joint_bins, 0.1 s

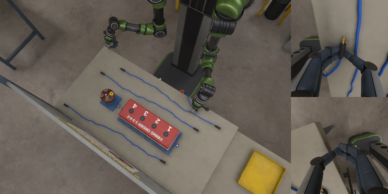R joints 52 -10 124 -156 84 -36, 331 -471 833, -2 1 -100, -98 20 2, 0, tips 0 -3 144, 12 6 146, -12 5 146. L joints 24 -11 126 -161 81 -29, 411 333 835, -3 1 -100, 99 -12 -3, 8, tips 0 18 143, 12 -7 146, -12 -7 145. Torso joints 586. Base. Camera 901 351 2313, -23 -23 -95, -57 82 -6

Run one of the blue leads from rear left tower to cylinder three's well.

128 128 128 128 128 128 0 128 128 128 128 128 128 128 128 128 128 128 128 128 128 128 0 128 128 128 128 128 128 128 128 128 128 128 128 128
